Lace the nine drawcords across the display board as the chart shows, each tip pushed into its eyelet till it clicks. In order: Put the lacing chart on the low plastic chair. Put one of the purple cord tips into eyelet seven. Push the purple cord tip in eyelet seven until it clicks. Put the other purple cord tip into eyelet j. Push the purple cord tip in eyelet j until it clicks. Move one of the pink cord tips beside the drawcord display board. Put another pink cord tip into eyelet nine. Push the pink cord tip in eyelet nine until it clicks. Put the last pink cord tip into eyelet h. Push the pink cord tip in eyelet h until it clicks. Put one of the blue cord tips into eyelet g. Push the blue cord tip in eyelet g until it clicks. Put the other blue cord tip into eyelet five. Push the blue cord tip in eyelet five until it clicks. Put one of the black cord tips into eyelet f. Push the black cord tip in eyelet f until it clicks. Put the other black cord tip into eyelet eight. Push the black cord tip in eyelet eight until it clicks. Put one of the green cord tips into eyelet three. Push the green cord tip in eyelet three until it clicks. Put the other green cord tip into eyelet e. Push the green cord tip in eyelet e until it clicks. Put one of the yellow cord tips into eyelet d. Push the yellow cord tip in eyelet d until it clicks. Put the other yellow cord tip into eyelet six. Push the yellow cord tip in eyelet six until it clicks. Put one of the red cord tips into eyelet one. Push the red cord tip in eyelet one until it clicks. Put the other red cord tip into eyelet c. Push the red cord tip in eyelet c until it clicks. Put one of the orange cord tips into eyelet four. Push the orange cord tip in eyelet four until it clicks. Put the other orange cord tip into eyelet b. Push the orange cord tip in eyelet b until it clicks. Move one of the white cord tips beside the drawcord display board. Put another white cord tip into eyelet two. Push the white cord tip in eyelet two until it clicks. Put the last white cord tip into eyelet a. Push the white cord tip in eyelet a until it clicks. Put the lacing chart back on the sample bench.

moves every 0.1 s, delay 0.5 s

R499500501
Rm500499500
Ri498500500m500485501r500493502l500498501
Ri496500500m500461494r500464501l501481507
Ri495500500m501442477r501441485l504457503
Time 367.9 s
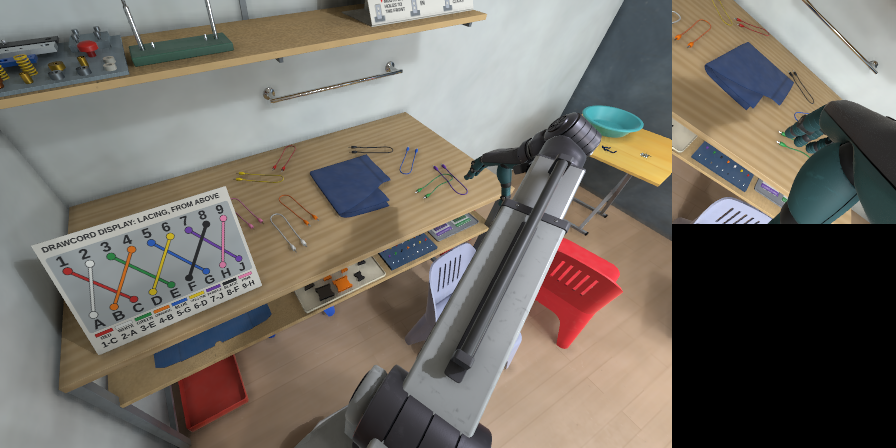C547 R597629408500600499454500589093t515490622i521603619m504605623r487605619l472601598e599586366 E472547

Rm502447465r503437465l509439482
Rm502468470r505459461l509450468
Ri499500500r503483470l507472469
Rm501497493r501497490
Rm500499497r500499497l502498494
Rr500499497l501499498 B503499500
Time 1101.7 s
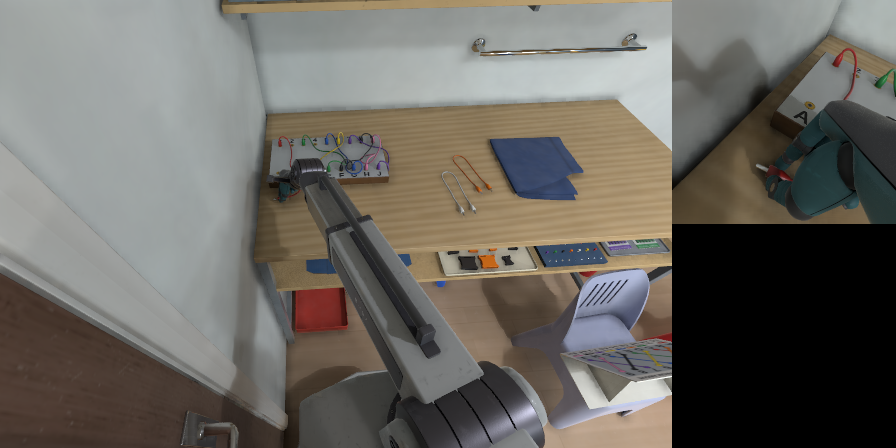C553 R456691421468594487480507598000t516539622i516561622m506533579r492529569l484530561e491638378 E495553

R501496501m500501502l500500503
R501493500
R501489500
R503484501
R506482501500501500500m500500501r501500500l501500502
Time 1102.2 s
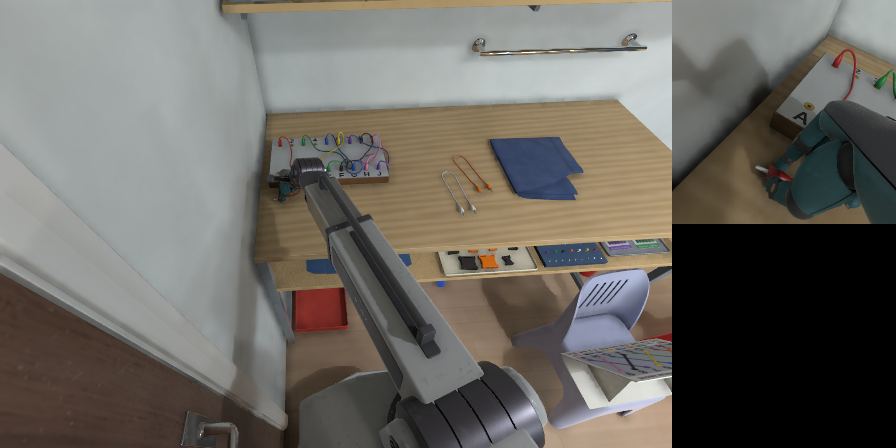C553 R456690421468594487480507598000t515538622i516561622m506533576r492529569l483531561e491638378 E495553

R509495500500503500500
R509511500500503500500
R501517500500502500500
R494515500
R493510500
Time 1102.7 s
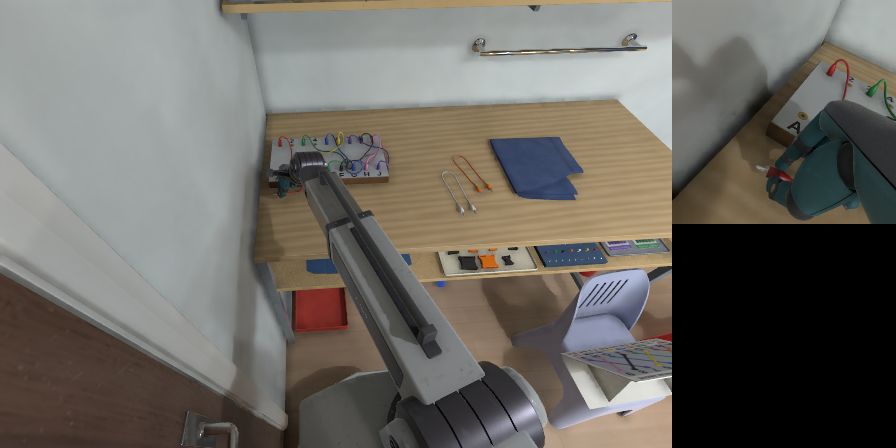C553 R457683421468594487481507598000t515539622i516561622m506534577r492530570l482531562e492632378 E495553

R496506499
R499503500
hold
hold
hold
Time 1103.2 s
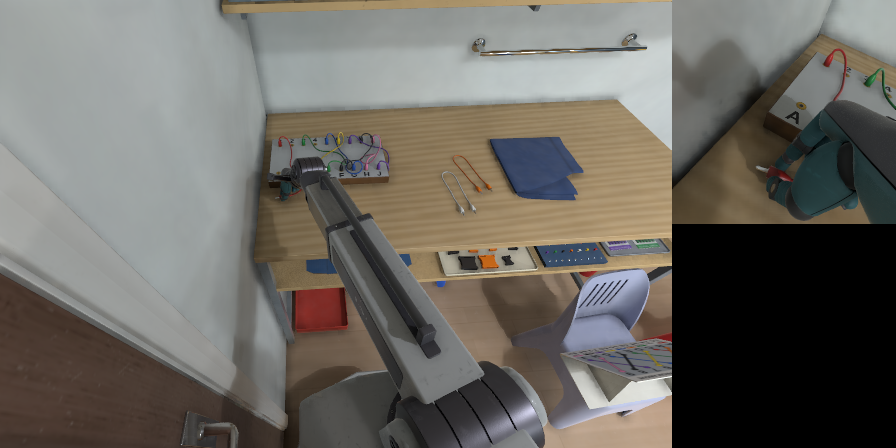C553 R457690421467594488484507598000t515539622i516561622m506533578r493530570l483531563e491637377 E495553

Rt501502500i500498500
Rt501500500i500501500l500500501
Rt500499500l500500501
Ri500501500l501500500
Rt500499499i500501500l501500500
Rt500499500i500501500
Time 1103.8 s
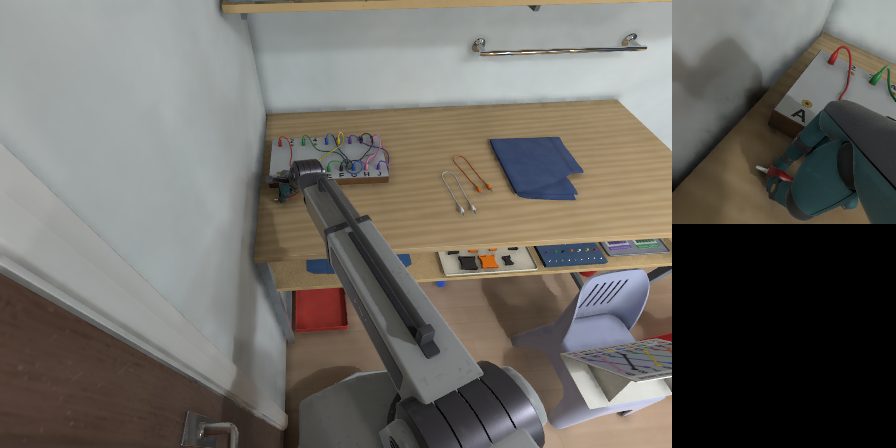C553 R456690420467594488484507598000t515538622i516561622m506533578r493530570l483531563e491638377 E495553

Rt500496500i500504501
Rt500495500i500503500m500500502r500500502l500500502
Rt500495500i500501500m500501505r499501503
Rm500502506r499501506l500500502
Rm500502506r499501503l500501502
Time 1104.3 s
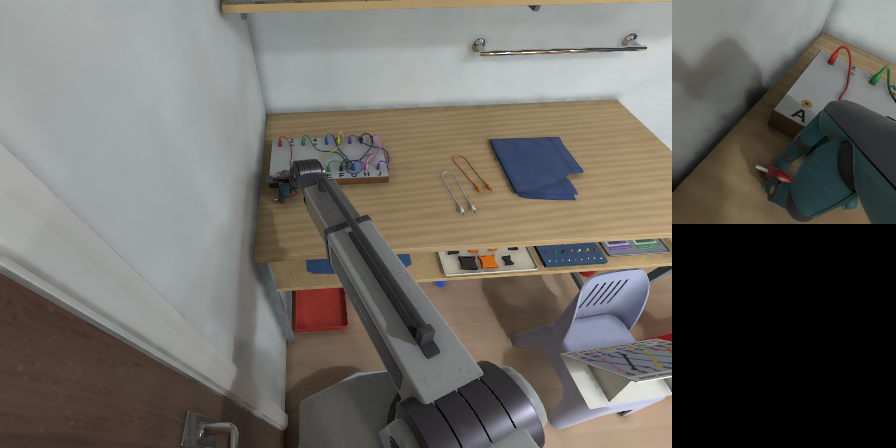C553 R456690420467594488484507598000t515537622i516563622m506533578r493530570l483531563e491638377 E495553

Rm500501503r499501503l500501502
Rm500501503r500501503l500502506
Rl500501502
Rl500501502
Rl500501502
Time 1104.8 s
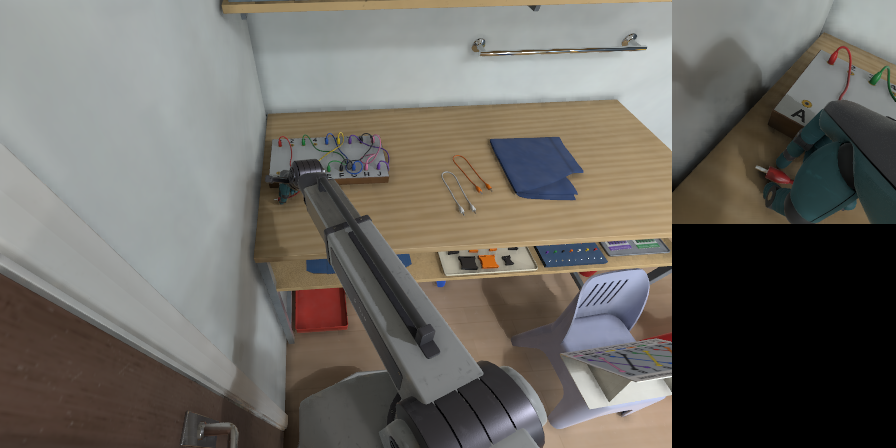C553 R456690420467594488484507598003t515531622i516565622m506535584r492531575l483531565e491638377 E495553

hold
R501497500l500500502
R501493500
R501487501
R502480501
R507478502
R514482504
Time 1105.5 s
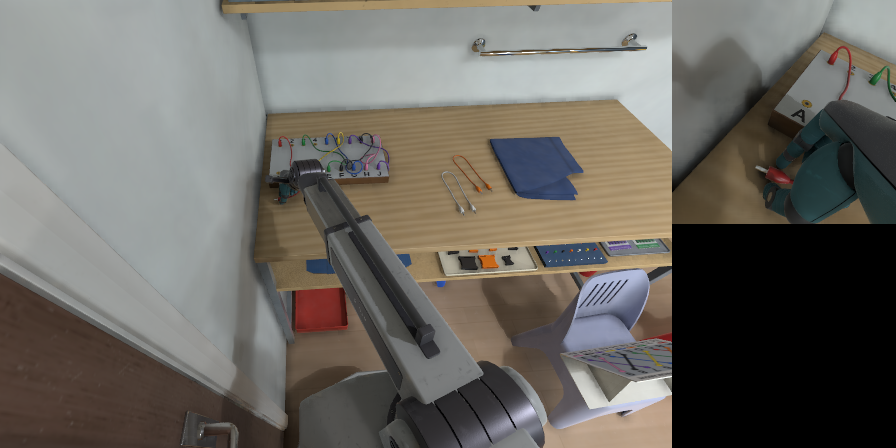C553 R456690420467594488484507598004t515531622i516565622m506536587r492532578l482533570e491638377 E495553

R516489504
R514495504
R510499503
hold
hold
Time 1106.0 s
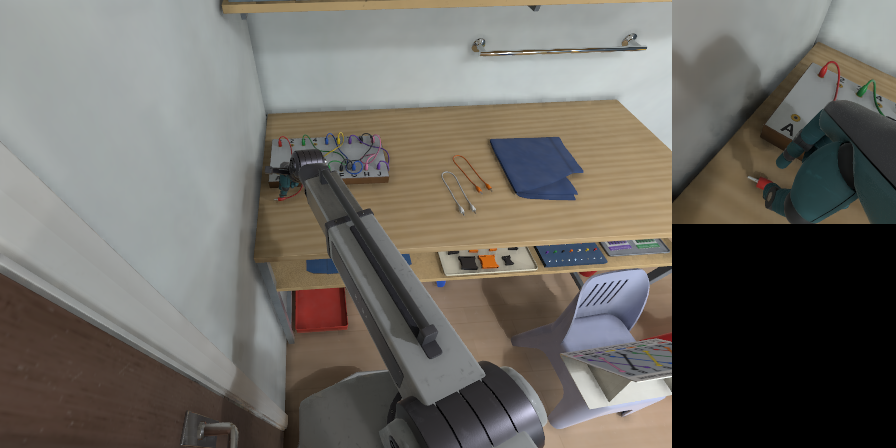C553 R459681421467594488484507598004t515531622i516565622m506536587r492532578l482532570e493630377 E495553

hold
R497505500499499500500
R493510499
R489515498500498500500
R487518498500497500500
R490517499500497500500
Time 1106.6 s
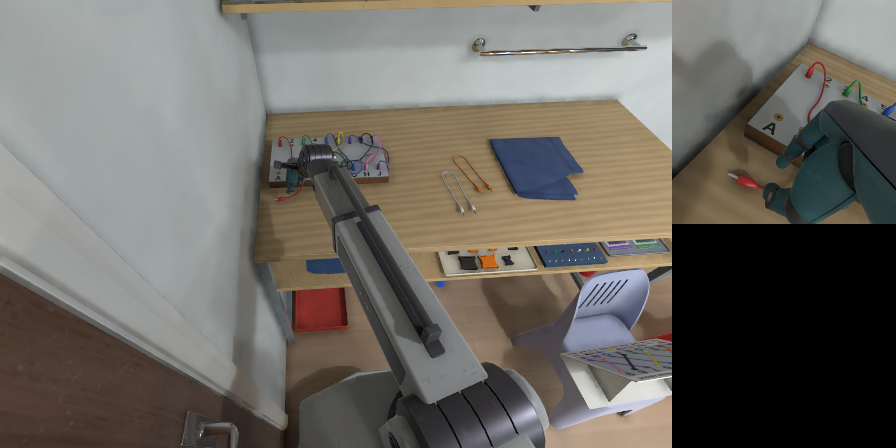C553 R463679422467594488484507598004t515531622i516565622m506536587r492532578l482532570e497629378 E495553

R494515499
R497510499
R499506500
hold
hold
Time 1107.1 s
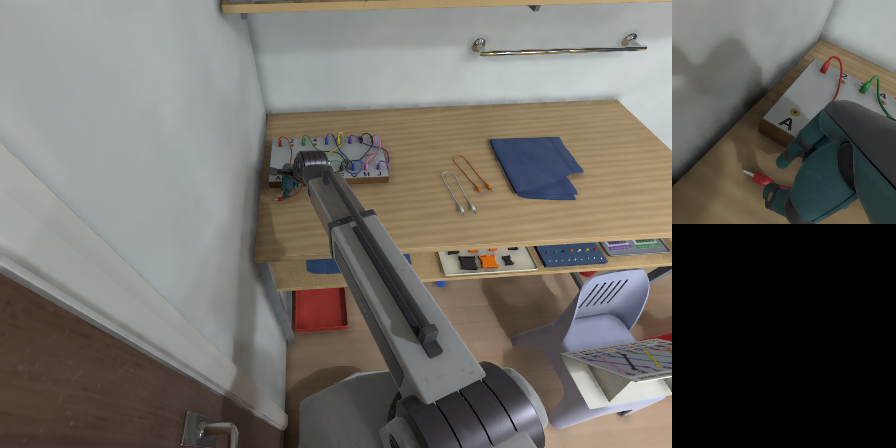C553 R458687421468594486480508598004t515531622i516565622m506536587r492532578l482532570e492636379 E495553

hold
R501501500i500499500
hold
hold
Ri499499500
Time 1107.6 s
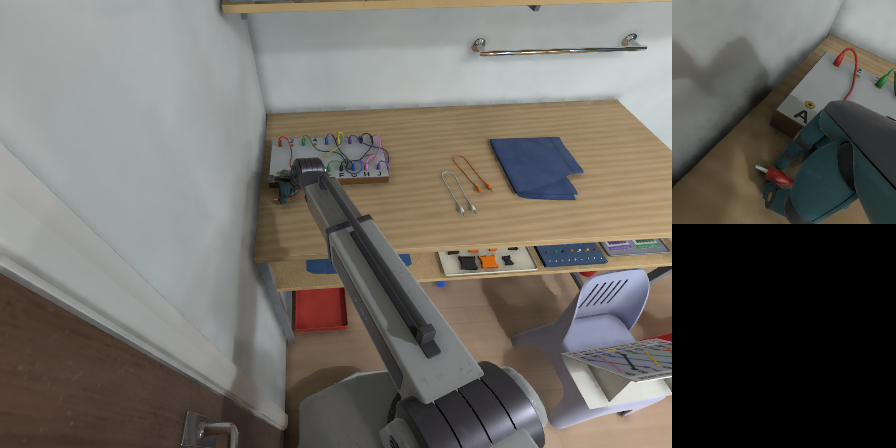C553 R456691421468594486479507598004t515531622i516565622m506536587r492532578l482532570e491638378 E495553

R501502501
Rt500502500
R501501500t500505500i501497499
Ri501495499
Rt500504500i501497500
R501502501t499504500i499503501
Rt499505500i499503501
R500501501i500499500
Rt499506499i501496499
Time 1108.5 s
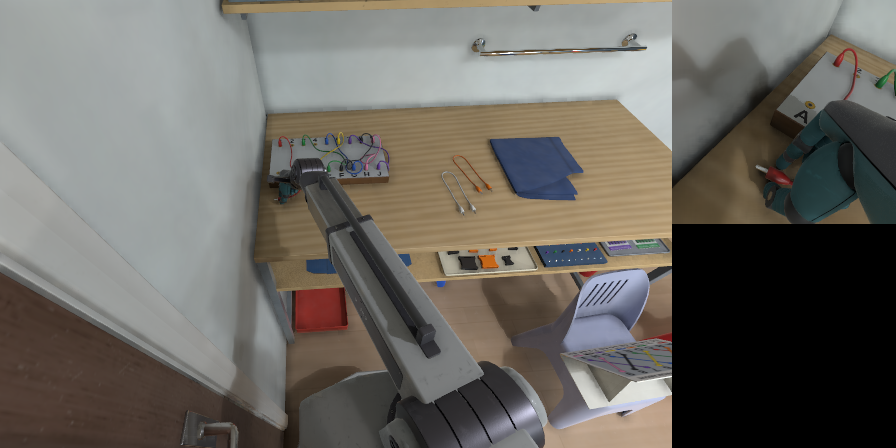C553 R456691421468594486479507598001t515534622i516563622m506536587r492532578l482532570e491638378 E495553

Rt499506499i500495499
Rt500503499i500499500
Rt500507497i500496499m500499498r500499498l500500499
Rt500509496i501493499m500498496r500499496l501499496
hold
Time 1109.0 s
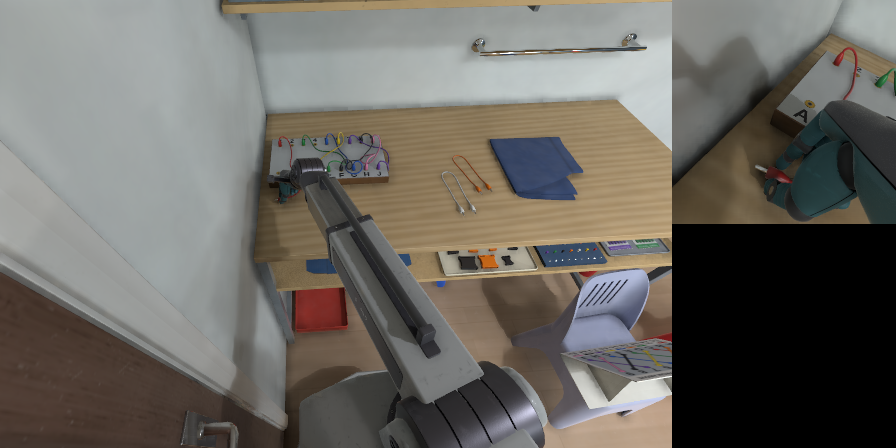C553 R456689420468594486480508598000t516537623i516562622m506536587r492532578l482532570e490637377 E495553

Rm500498496r500499496l502499496
Rm500498496r500499496l501499496
Rm500498496r500499496
Rm500498496r500499496l501500496
Rm500499496r500499496
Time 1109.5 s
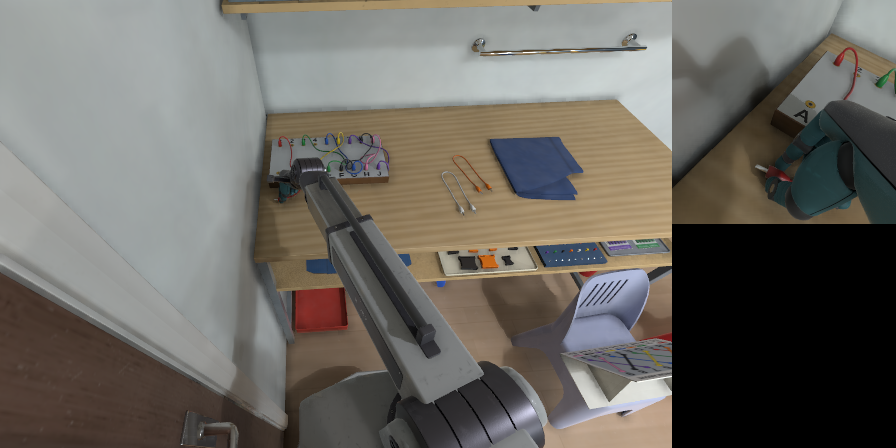C553 R456691421468594486479508598000t516538622i516561622m506535585r492531576l482532568e491638379 E495553

Rm501499496r500499496l501500497
R501500501m501499496r500499496
hold
Rt500507498i501495499m500500497r499500497
R501499501t499505499i500497500r499501498l500501501
R501498501m500501500r499501500l500501503
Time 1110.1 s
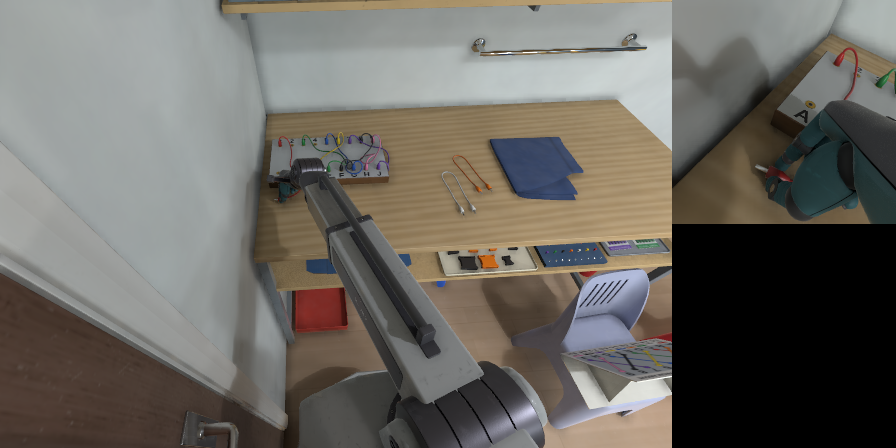C553 R456691421468594486479507598000t516538622i516560622m507533578r492529569l484530560e491638378 E495553

R501497500t500505498r500501501
R501496500m500501502l500500503
R501493500
R501489501
R503484501
R506482501500501500500
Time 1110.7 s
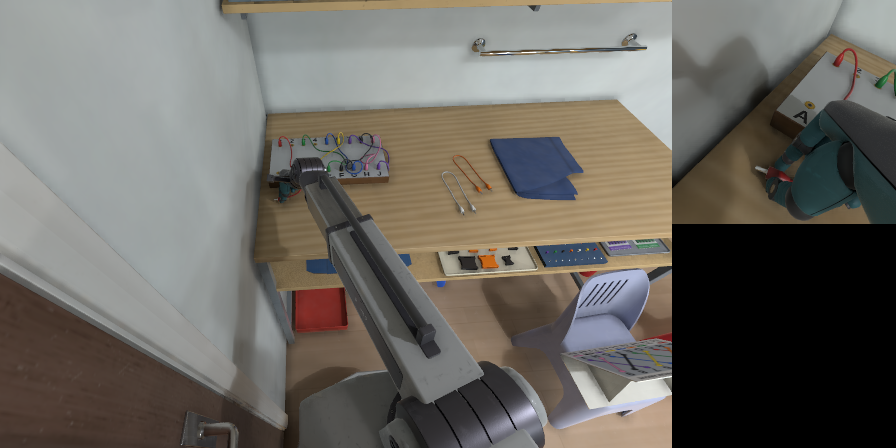C553 R456690421468594486479507598000t515538622i516560622m507533576r492529568l483531560e491638378 E495553

R508495501500503500500
R508510502500505501500
R501516501
R494516499
R493511499
